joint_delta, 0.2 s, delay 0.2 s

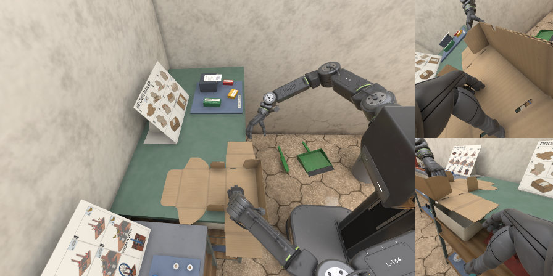R joints 52 79 -77 90 144 -39 -38, 470 -334 4, -13 58 -80, 94 34 9, 70, tips 12 -2 105, 18 80 106, 3 81 105, -11 81 103, -23 82 89. L joints 76 29 -87 74 106 -54 -51, 568 50 13, 4 0 -100, -8 100 -1, 78, tips 14 5 105, 18 -84 106, 3 -87 104, -11 -86 103, -24 -85 87. Torso joints 662. Base. Camera 577 416 844, 14 -65 -75, -99 -11 -10

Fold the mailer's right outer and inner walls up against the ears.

R556491434551472554541499t500500500i500500500m500500500r500500500l500500500 L497494495489497497497501t498500500i500499500m500501501r500500500l500500500 T499 B500500500
